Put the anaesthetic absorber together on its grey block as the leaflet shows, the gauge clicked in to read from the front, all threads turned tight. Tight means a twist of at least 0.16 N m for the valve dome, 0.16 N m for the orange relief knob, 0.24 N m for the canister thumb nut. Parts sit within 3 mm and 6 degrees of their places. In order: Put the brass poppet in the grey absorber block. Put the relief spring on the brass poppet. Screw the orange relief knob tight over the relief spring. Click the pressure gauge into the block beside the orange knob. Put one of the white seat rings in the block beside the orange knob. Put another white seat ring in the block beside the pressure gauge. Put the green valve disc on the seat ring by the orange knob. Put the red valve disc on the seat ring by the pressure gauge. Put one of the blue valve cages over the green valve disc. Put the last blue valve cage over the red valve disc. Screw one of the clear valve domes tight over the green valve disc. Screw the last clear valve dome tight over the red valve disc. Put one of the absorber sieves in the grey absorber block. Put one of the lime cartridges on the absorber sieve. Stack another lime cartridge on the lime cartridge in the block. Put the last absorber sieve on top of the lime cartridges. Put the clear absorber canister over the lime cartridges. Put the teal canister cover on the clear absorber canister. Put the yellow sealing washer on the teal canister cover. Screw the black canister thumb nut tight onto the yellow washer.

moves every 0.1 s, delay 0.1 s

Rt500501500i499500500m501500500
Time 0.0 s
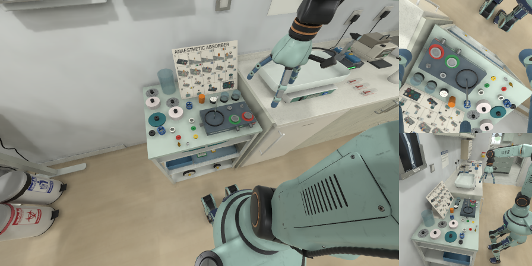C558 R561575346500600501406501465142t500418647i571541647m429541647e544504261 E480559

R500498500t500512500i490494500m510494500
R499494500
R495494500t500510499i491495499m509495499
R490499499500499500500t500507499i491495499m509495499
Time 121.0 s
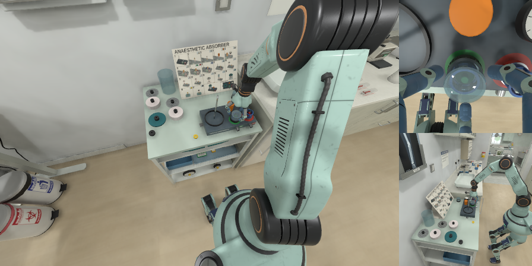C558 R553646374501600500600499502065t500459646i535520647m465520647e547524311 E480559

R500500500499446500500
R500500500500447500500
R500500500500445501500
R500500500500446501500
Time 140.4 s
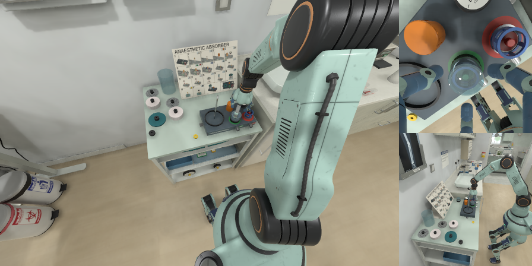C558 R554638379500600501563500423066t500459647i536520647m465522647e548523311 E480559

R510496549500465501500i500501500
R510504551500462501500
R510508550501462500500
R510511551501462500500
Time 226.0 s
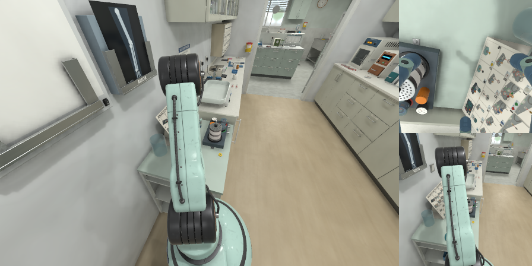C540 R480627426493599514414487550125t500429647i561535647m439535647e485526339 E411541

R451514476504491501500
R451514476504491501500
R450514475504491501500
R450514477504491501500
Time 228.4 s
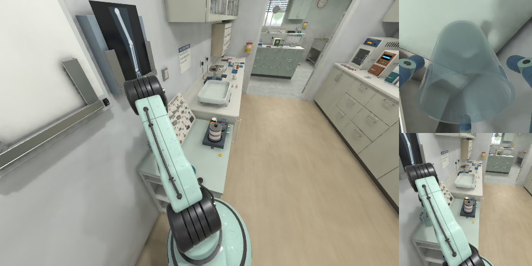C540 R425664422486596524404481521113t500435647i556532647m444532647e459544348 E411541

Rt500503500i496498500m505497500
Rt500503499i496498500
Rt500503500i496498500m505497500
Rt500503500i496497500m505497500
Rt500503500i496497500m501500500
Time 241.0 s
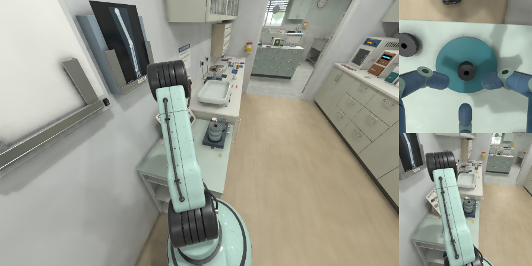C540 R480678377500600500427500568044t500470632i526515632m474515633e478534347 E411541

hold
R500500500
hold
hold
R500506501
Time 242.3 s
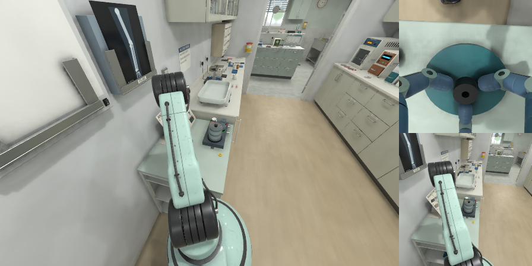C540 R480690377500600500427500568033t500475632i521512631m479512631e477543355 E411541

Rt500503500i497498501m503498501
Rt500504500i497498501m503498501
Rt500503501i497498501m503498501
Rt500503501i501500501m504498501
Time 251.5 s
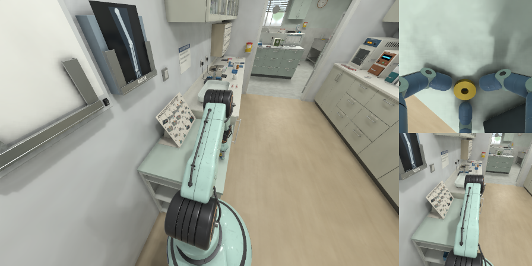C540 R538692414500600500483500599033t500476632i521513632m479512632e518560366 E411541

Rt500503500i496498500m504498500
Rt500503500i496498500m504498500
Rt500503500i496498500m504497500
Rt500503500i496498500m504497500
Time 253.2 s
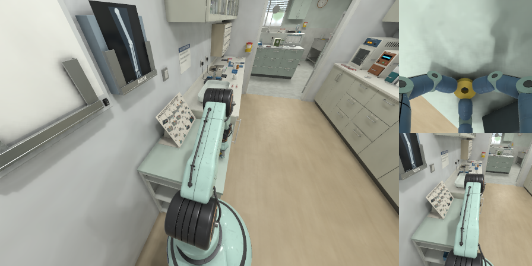C540 R538687414500600500483500599021t500480632i516509632m485509632e517556363 E411541

R499452505
R498446508t500511493i484492489m514492490
R498443513t500513491i483491487m516491488
R497445518t500514490i481490485m518489486
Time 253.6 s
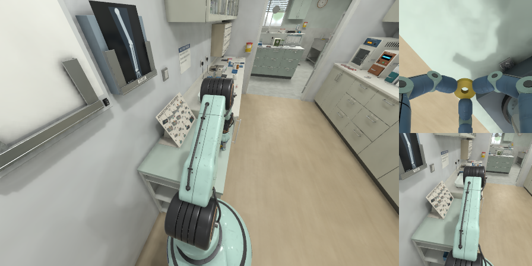C540 R538665416500600500483500599021t500480632i516509632m485509632e513543355 E411541

R495449525t500515489i480489483m519489485
R493452532499500500500
R492457538498500500500
R492462544
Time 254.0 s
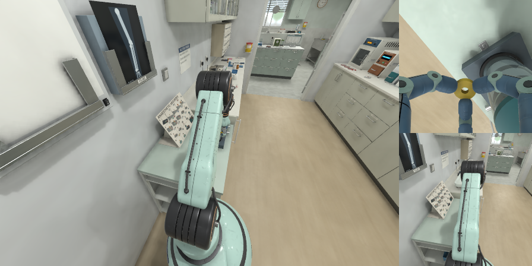C540 R535643428500600499483501599021t500480632i516509632m484509632e511543356 E411541

R491470548499500501500
R490480548
R493498536
R495513521
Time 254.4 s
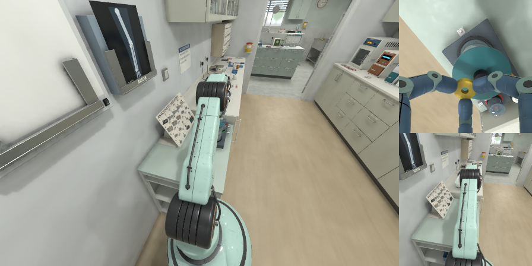C540 R531631447499600498484502599021t500480632i516509632m485509632e511559366 E411541

R498512509
Rt500512492i484491488m515491490
Rt500510493i485492489m513492491
hold
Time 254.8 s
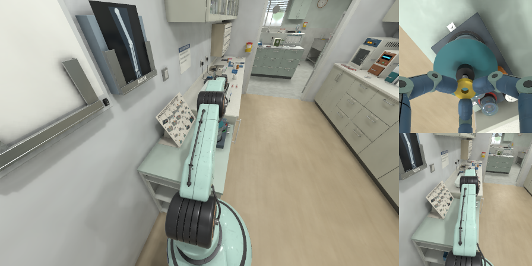C540 R530634451499600498484502599021t500480632i516509632m484509632e511563368 E411541

R500501501
R500504500
R500507499501500499500
R500508500
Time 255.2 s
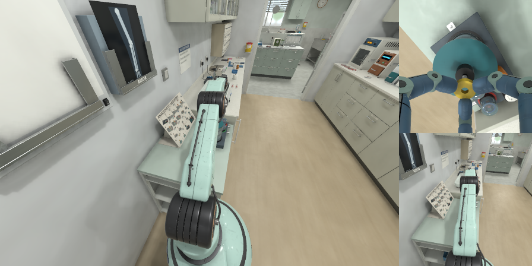C540 R530636451499600498484502599021t500480632i516509632m484509632e511562368 E411541

R500509500
R500510500
R500509500
R500509500
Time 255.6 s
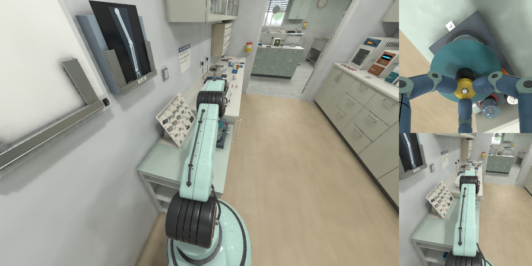C540 R530640451500600499484501599021t500480632i516509632m484509632e511563368 E411541

R500508500
R500505500
Rt500512493i484490488m515491489
Rt500511493i485491489m514492490
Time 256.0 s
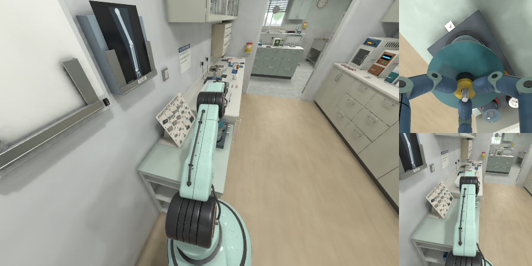C540 R530642451500600499484501599021t500480632i516509632m484508632e511564369 E411541

Rt500513491i483490486m516491488
Rt500511493i486492490m513493491
Rt500504498i495497497m505497497
Rt500499500i501500500m499500500
Rt500497500i503502500m497502500
Rt500495500i504503500m496503500
R500501500
Ri503502500m497502500
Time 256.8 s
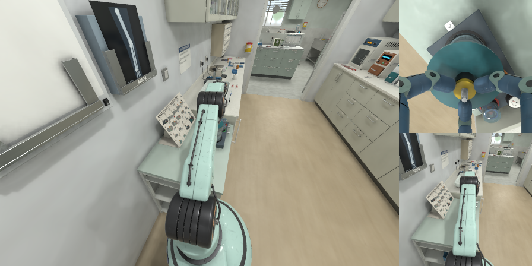C540 R530642451500600499484501599029t500476632i519511632m481510632e511564369 E411541

hold
R500498500t500496501i505503501m495503501
R500491500t500494501i506503501m494504501
R499483500
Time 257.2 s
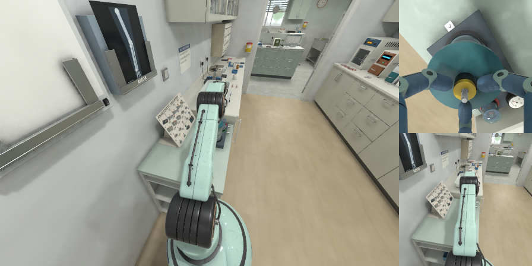C540 R530642451500600499484501599037t500473633i523513632m477513632e511563368 E411541

R496478496500499500500
R489477491500498500500
R475484480500496500500
R462494468500495500500
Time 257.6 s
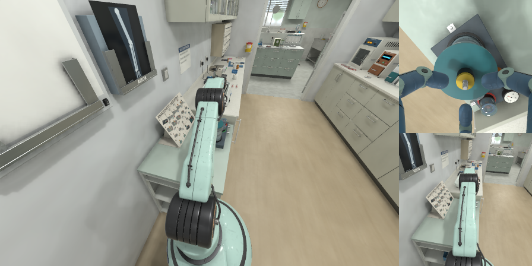C540 R527633448500600499481501598045t500469633i526515633m474515633e507553363 E411541

R456503463500494500500
R456509463499494500500
R457514464499494500500
R458518465499494501500
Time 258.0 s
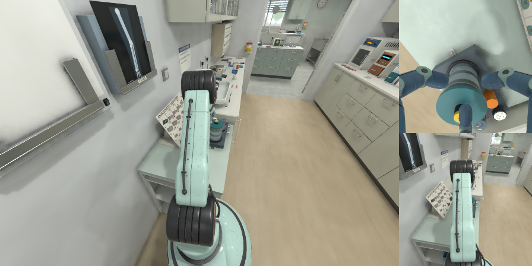C540 R508635432501600499472501596046t500469633i526515633m473515633e496537352 E411541

R458520465500494501500
R458522465500494500500
R459524466499495500500
R460526467499495501500
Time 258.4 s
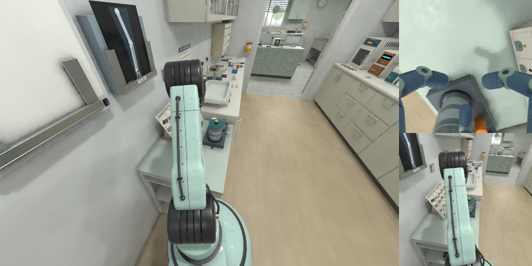C540 R489644417501600500464500593046t500469633i526515633m473515633e486531346 E411541

R460527467500494501500
R460527466500494500500
R460527466500494500500
R461526468500494501500
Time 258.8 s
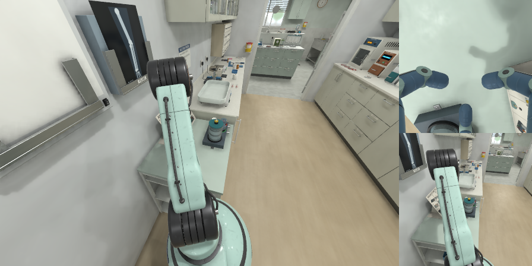C540 R471656402501600500456501590046t500469633i526515633m473515633e476531342 E411541

R461527468500495501500
R464525469499495500500
R471520475499496501500
R479514482500497501500
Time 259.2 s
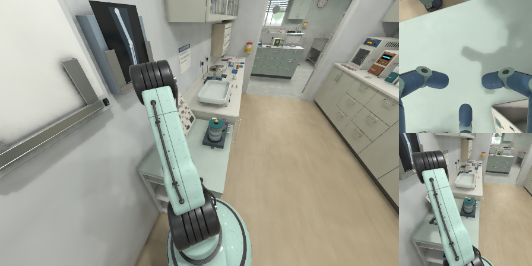C540 R455668388501600500449501586046t500469633i526515633m474515633e466534341 E411541

R490507491
hold
hold
hold
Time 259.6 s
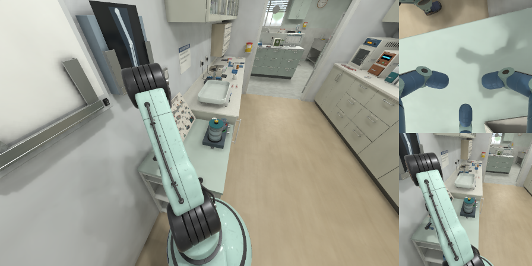C540 R451671384500600500447500585046t500469633i526515633m474515633e464534341 E411541

B499501500
B493504500
R500500500 B481511500
B468518500
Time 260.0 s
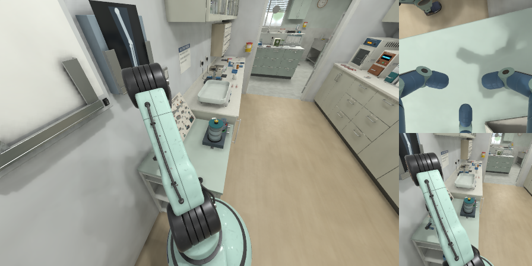C541 R452671384500600500447501585046t500469633i526515633m474515633e467534340 E411541

B458525500
B453528500
B451529500
B453527500
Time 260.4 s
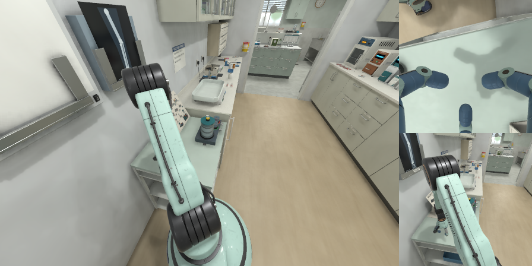C540 R451671385500600500447500585046t500469633i526515633m474515633e467534340 E411541

B460523500
B470517500
B483510500
B493502500
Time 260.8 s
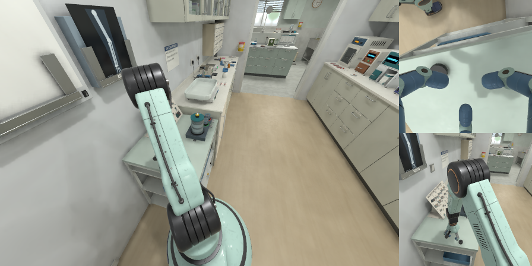C540 R450670385500600500447500585046t500469633i526515633m473515633e464534341 E411541

B491494500
B480487500
B466481500
B455477500
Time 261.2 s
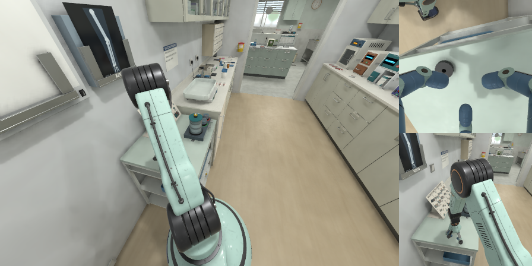C540 R452671385501600500447500585046t500469633i526515633m474515633e468534343 E411541

B449474500
B448473500
B452475500
B459479500
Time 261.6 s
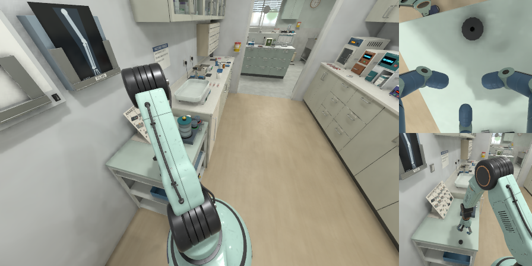C540 R451671385500600500447500585046t500469633i526515633m474515633e467534342 E411541

B469484500
B482490500
hold
hold
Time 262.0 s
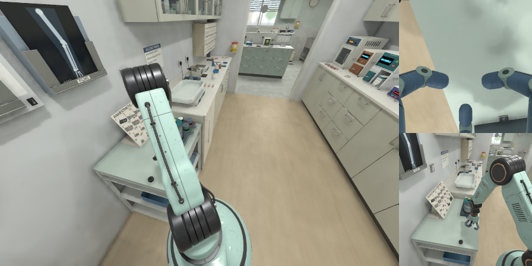C541 R450671384499600499447500585046t500469633i526515633m473515633e463534340 E411541

hold
hold
hold
hold
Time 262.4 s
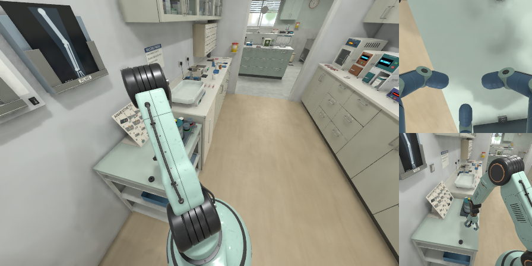C540 R451671385500600500447500585046t500469633i526515633m474515633e464534341 E411541

hold
R495493496
R489489491500499500500
R479497482500497500500
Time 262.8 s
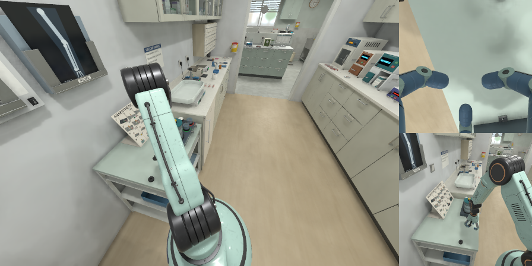C540 R449669383500600500447500585046t500469633i526515633m473515633e464532338 E411541

R469508475500495500500
R463514471500495500500
R462515470500495500500
R464516471500495500500
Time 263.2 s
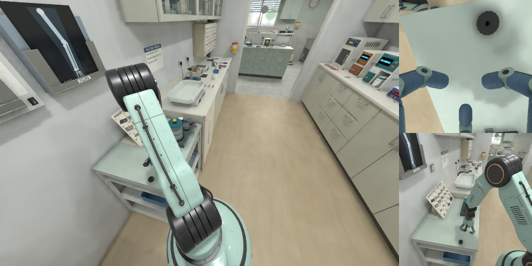C540 R436672372500600500441500581046t500469633i526515633m473515633e454534334 E411541

R468517474500496501500
R478518482500497501500
R489517491
R496510497
